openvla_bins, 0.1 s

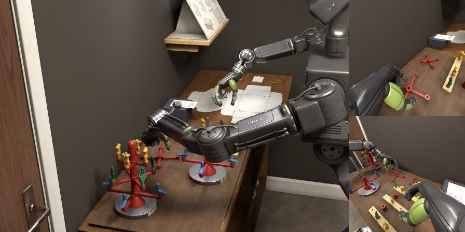R 216 -55 1942, 4 97 -24, -100 4 -1, 34, tips 15 22 124, 23 72 125, 7 72 125, -10 40 66, -21 40 59. L -44 109 1781, 35 68 65, 69 28 -67, 30, tips 15 -16 124, 15 -78 125, 7 -43 74, -10 -40 66, -22 -39 60. Base. Camera 926, -3 -91 -42

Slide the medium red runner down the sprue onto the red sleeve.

128 128 128 128 128 128 91 128 128 128 128 128 128 128 128 128 128 128 128 128 128 128 126 135 135 128 128 128 78 128 128 128 128 128 128 128 128 128 128 128 128 128 128 128 128 128 128
